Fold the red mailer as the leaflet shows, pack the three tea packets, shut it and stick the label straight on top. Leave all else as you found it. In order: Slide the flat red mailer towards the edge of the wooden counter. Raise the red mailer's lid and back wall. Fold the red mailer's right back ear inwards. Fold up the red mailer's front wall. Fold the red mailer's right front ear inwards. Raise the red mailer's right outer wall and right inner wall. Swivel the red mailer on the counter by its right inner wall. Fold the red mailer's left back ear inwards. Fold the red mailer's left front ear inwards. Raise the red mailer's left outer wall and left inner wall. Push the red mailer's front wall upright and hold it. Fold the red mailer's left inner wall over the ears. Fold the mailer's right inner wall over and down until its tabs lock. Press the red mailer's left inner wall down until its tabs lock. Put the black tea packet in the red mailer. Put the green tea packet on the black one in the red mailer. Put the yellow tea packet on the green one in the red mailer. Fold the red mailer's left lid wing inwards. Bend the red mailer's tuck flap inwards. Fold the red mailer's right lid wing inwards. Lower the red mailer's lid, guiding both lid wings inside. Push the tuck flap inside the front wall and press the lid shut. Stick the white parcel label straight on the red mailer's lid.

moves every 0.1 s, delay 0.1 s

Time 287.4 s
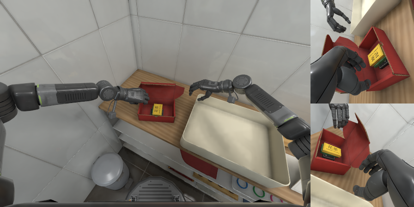C551 R560626363462591514422460547040t515519624i520575626m504574625r487574621l473577609e616589273 L481633354508590543400507504030t515475624i521430625m504430626r488430621l472428609e395562293 E500550

R514494522490510515500 L490517497499519515500
R509496514493507510500 L494510498499512509500
L498502499499504503500
hold
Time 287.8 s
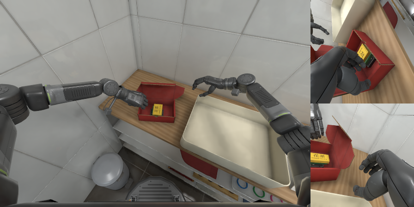C551 R563625369449586509433454559040t515519624i520575626m504574625r487574621l473577609e613590277 L478638353504591540403494522030t515475624i521430625m504430626r488430621l472428609e398564294 E500550

hold
hold
hold
R499500500 L499500500
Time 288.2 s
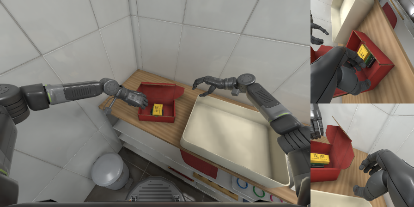C551 R563625369450586509433455559040t515519624i520575626m504574625r487574621l473577609e613590277 L478638353503591540403494522030t515475624i521430625m504430626r488430621l472428609e398564295 E500550

hold
hold
hold
L500510500501501500500t500498500i500502500m500502499r500502500l500502500
L501521502t500496499
